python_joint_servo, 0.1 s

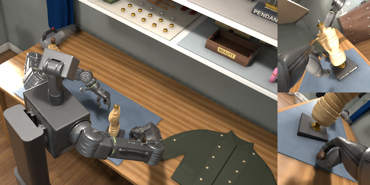R joints 64 32 -101 75 112 -39 -67, 490 -79 34, 0 0 -100, -1 100 0, 24, tips 12 21 104, 20 58 105, 5 57 105, -8 34 49, -18 33 45. L joints 45 64 -68 117 98 -35 -25, 414 119 188, -9 -35 -93, -49 83 -26, 23, tips 12 -15 104, 13 -64 105, 5 -37 62, -9 -34 55, -18 -34 49. Torso joints 802. Base. Camera -421 -879 1596, 53 48 -70, 74 -66 11
right.servo_j([1.125, 0.561, -1.762, 1.312, 1.963, -0.673, -1.173])
right.gripper.move(0.024)
right.move_thumb(0.012, 0.021, 0.104)
right.move_index(0.020, 0.058, 0.105)
right.move_middle(0.005, 0.057, 0.105)
right.move_ring(-0.008, 0.034, 0.049)
right.move_little(-0.018, 0.033, 0.045)
left.servo_j([0.792, 1.115, -1.183, 2.049, 1.710, -0.606, -0.428])
left.gripper.move(0.023)
left.move_thumb(0.012, -0.015, 0.104)
left.move_index(0.013, -0.064, 0.105)
left.move_middle(0.005, -0.037, 0.062)
left.move_ring(-0.009, -0.034, 0.055)
left.move_little(-0.018, -0.034, 0.049)
torso.move(0.802)
base.move(0.000, 0.000, 0.000)

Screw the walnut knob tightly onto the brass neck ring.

right.servo_j([1.136, 0.568, -1.765, 1.329, 1.959, -0.675, -1.159])
right.gripper.move(0.009)
right.move_thumb(0.014, 0.033, 0.101)
right.move_index(0.019, 0.050, 0.103)
right.move_middle(0.005, 0.053, 0.103)
right.move_ring(-0.009, 0.035, 0.048)
right.move_little(-0.018, 0.034, 0.044)
left.move_little(-0.018, -0.034, 0.048)
